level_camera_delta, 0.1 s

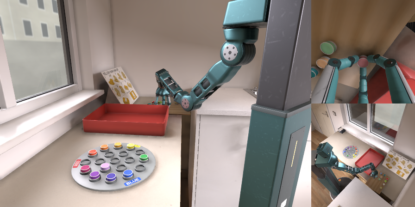R 46 391 1247, 0 100 0, -14 0 -99, 25, tips 0 -21 153, 18 10 153, -18 10 152. Base. Camera 1239, 0 27 96, 100 1 0

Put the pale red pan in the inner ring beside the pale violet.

R500497500500500500486t500509496i489494495m508495496 B500500500
